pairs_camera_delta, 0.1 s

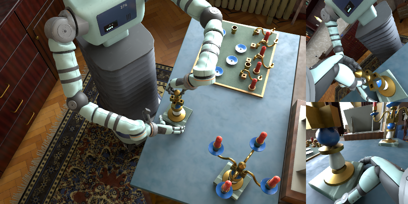R 91 97 1374, 40 -28 87, 88 39 -27, 81, tips 21 -24 96, 19 97 99, 7 97 102. L 100 -38 1218, 5 50 86, 96 20 -18, 21, tips 14 -23 105, 20 -56 105, 5 -57 105. Base. Camera 1258, -6 -50 -87

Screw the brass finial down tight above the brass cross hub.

R: position x=-1 y=+1 z=+3 rotation rx=-0.3 ry=+0.3 rz=-0.4 thumb thumb_x=-11 thumb_y=+9 thumb_z=+4 index index_x=-2 index_y=-25 index_z=+6 middle middle_x=+0 middle_y=-17 middle_z=+3 | L: position x=+0 y=+1 z=+0 rotation rx=+0.2 ry=+0.1 rz=-0.1 grip=+1 thumb thumb_x=+0 thumb_y=+1 thumb_z=+0 index index_x=+0 index_y=-1 index_z=+0 middle middle_x=+0 middle_y=-1 middle_z=+0 | base forward=+0 left=+0 turn_left=+0.0
